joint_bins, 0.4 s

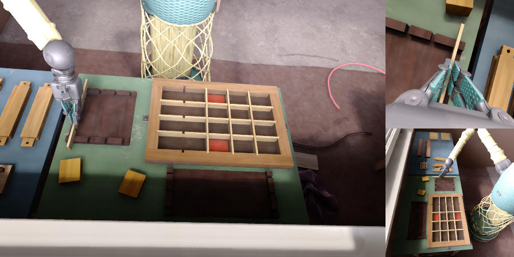R joints 152 62 1 121 75 41 65, 634 -501 41, 36 -7 -93, -21 -98 0, 6. Torso joints 651. Camera 1185 -270 836, -48 19 -86, 21 97 10

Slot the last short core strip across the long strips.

133 127 126 129 133 129 125 0 128
